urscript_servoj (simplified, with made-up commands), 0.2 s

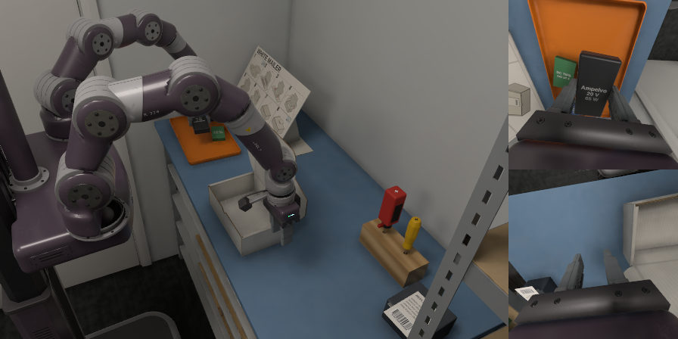R joints 12 22 47 79 0 29 -13, 466 -275 161, 7 -2 -100, -1 100 -2, 39. L joints 23 45 37 61 -12 34 66, 497 403 100, 2 13 -99, -98 18 1, 58. Torso joints 856. Base. Camera 67 -899 956, 36 70 -63, 90 -44 1
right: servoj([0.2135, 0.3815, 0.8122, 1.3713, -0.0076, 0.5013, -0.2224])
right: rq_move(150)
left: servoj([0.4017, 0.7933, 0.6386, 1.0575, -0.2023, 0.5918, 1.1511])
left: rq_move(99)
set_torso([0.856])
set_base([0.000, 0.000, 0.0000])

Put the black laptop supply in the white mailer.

right: servoj([0.2126, 0.3822, 0.8121, 1.3706, -0.0080, 0.5011, -0.2211])
left: servoj([0.2926, 0.6370, 0.7036, 1.2180, -0.1720, 0.5318, 0.9352])
left: rq_move(125)
set_base([0.000, 0.000, 0.0003])
